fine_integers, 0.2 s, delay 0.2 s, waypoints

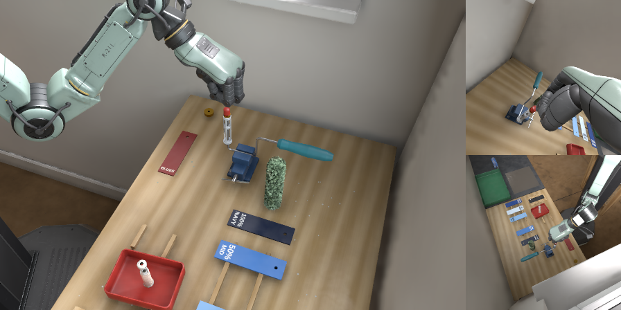R 631 59 224, 8 -4 -100, 88 -47 9, 0, tips 32 55 100, 23 58 147, 8 53 90, -14 48 80. Base. Camera 611 -632 859, 3 64 -76, 100 -6 -1
63096,5855,22422,26241,15786,730,0,3206,5468,10011,2332,5776,14730,767,5255,8999,-1357,4844,8006,0,0,0

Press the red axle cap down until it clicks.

63094,5817,20460,26240,15788,731,0,2829,5187,9779,2242,5897,14785,765,5253,8986,-1358,4825,7992,30,0,-3
